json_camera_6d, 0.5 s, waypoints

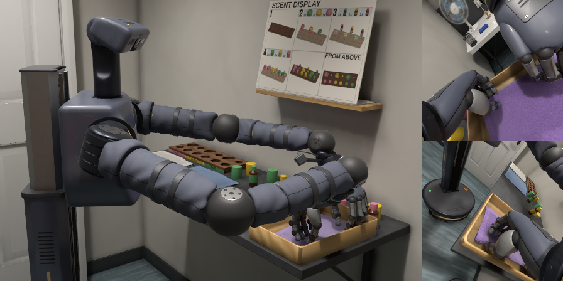R 230 239 1144, -1 97 24, -60 -20 78, 18, tips 15 30 124, 21 63 125, 4 64 125, -13 64 122, -28 66 109. L 348 219 1233, -2 97 24, -60 -20 78, 17, tips 15 -31 125, 21 -64 125, 4 -62 125, -12 -64 122, -28 -66 109. Base. Camera 1342, 1 -97 -24
{"right": {"position": [0.230, 0.239, 1.144], "rotation": [-0.802, 0.131, -0.583, -0.597, -0.197, 0.778], "gripper": 0.018, "thumb": [0.015, 0.030, 0.124], "index": [0.021, 0.063, 0.125], "middle": [0.004, 0.064, 0.125], "ring": [-0.013, 0.064, 0.122], "little": [-0.028, 0.066, 0.109]}, "left": {"position": [0.348, 0.219, 1.233], "rotation": [-0.802, 0.130, -0.583, -0.597, -0.199, 0.777], "gripper": 0.017, "thumb": [0.015, -0.031, 0.125], "index": [0.021, -0.064, 0.125], "middle": [0.004, -0.062, 0.125], "ring": [-0.012, -0.064, 0.122], "little": [-0.028, -0.066, 0.109]}, "base": [0.000, 0.000, 0.000]}

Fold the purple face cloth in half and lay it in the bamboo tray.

{"right": {"position": [0.231, 0.234, 1.142], "rotation": [-0.802, 0.131, -0.583, -0.597, -0.197, 0.778], "gripper": 0.027, "thumb": [0.015, 0.025, 0.124], "index": [0.021, 0.067, 0.125], "middle": [0.004, 0.068, 0.125], "ring": [-0.013, 0.068, 0.122], "little": [-0.028, 0.069, 0.109]}, "left": {"position": [0.350, 0.215, 1.228], "rotation": [-0.802, 0.130, -0.582, -0.597, -0.200, 0.777], "gripper": 0.029, "thumb": [0.015, -0.026, 0.125], "index": [0.021, -0.067, 0.126], "middle": [0.003, -0.073, 0.125], "ring": [-0.012, -0.068, 0.122], "little": [-0.028, -0.070, 0.109]}, "base": [0.000, 0.000, 0.000]}
